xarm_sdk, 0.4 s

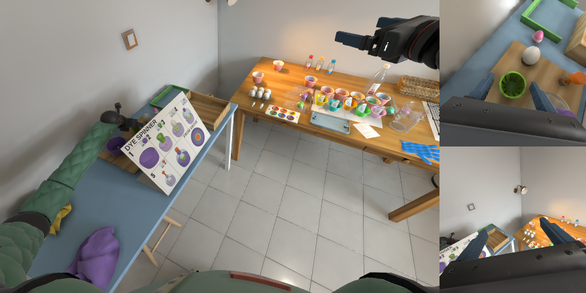R 635 -342 641, 93 32 -16, 34 -93 14, 110. L 922 491 62, 65 -5 -76, -8 -100 0, 75. Base. Head 0 50. Camera 138 -1 803, 64 0 -77, 0 -100 0
right.set_servo_cartesian([634.9, -342.1, 641.4, 139.8, -77.7, 59.9])
right.set_gripper_position(850)
left.set_servo_cartesian([921.6, 491.4, 62.0, 179.8, -40.7, -4.5])
left.set_gripper_position(580)
base.move(0.0, 0.0, 0.0)
head.move(-0.1, 49.8)

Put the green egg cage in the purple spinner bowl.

right.set_servo_cartesian([635.2, -342.0, 641.2, 139.5, -77.7, 60.2])
left.set_servo_cartesian([921.7, 491.0, 61.4, 179.8, -40.7, -4.5])
left.set_gripper_position(362)
